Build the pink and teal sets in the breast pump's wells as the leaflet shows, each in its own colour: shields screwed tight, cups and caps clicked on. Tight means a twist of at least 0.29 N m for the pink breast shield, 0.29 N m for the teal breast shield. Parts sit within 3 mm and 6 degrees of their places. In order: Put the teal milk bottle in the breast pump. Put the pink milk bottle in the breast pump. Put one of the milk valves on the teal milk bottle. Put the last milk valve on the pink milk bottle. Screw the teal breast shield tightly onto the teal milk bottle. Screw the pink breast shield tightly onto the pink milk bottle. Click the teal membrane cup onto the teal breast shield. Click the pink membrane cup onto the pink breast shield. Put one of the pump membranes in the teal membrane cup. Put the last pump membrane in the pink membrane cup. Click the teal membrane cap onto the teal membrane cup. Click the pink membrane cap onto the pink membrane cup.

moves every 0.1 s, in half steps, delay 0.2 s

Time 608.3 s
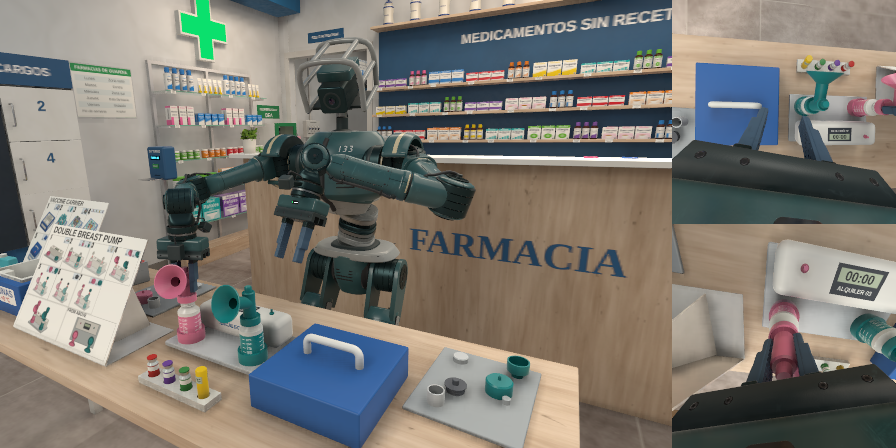C513 R409594481499600497599501488027e392542556 L475564451472591468424500565044e563535465

R499504502
hold
hold
R500506500502528501500 L479504525496512505531
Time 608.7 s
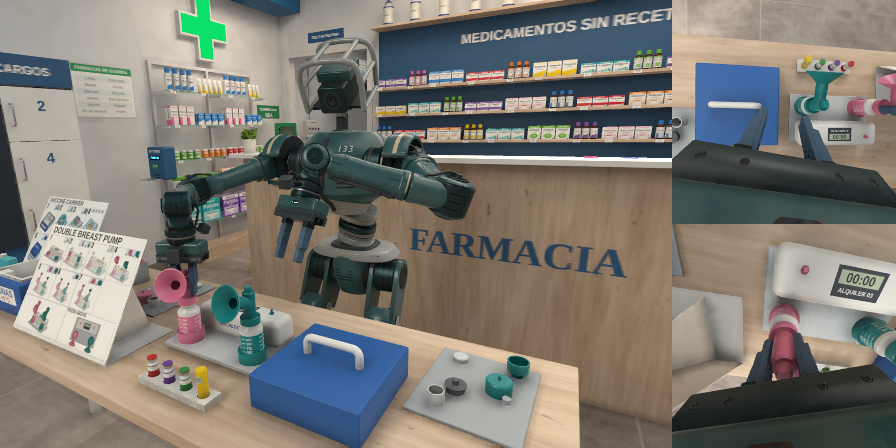C513 R410595481500600500599500488027e393542554 L475564451472591468424500566044e563535465

R500510500501558498500 L459508553489524510500
R500510500501584498500 L441514576486534515500
R497512501500598500500 L433516583484540519500
R500512500501606498500 L431516589485544522500
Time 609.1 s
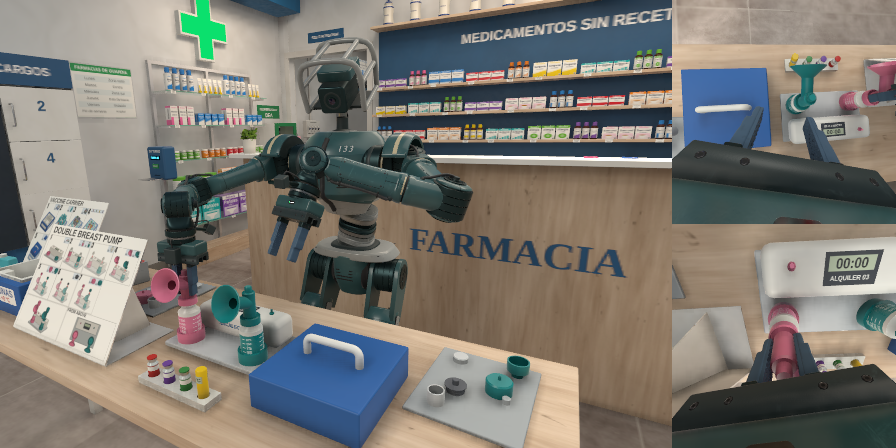C513 R410595481500600499592500462027e393543554 L470565458464587467432500574061e562536465

R502512501501608498500e508524502 L432516591487542523500
R502512501501608498500 L429516592490542522500
R502512501499608497500 L429516592491542522500e470530508
R500512500499608497500 L432518596492544525500e471532510
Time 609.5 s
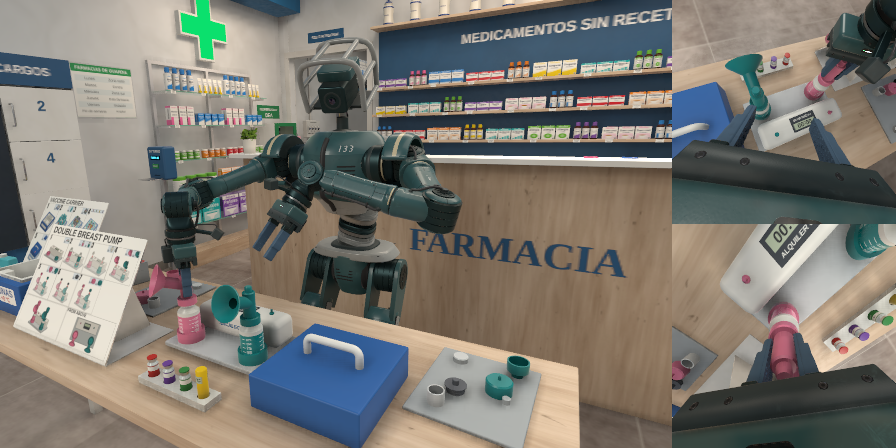C513 R410595481499600500531500405027e395546554 L453569480439575475462500592075e555545466

R500512500499608497500 L433520597494544526500
R500512500499608497500 L434522595497542525500
R500512500498608499500 L436524591499540524500
R500512500498608499500 L448528575500536522500
